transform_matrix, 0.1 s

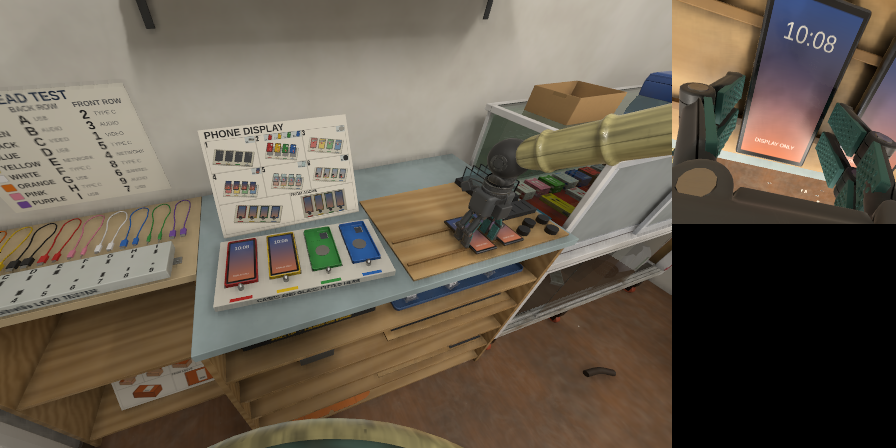R 689 -384 883, 0 -1 -100, 32 -95 1, 77. Base. Camera 135 0 1391, 76 1 -65, 1 -100 0
matrix: 0.946 0.325 0.002 0.689 0.325 -0.946 -0.006 -0.384 0.000 0.007 -1.000 0.883; gripper: 0.077
base: 0.000 0.000 0.000

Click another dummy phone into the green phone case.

matrix: 0.946 0.325 0.003 0.689 0.325 -0.946 -0.007 -0.384 0.000 0.007 -1.000 0.883; gripper: 0.062
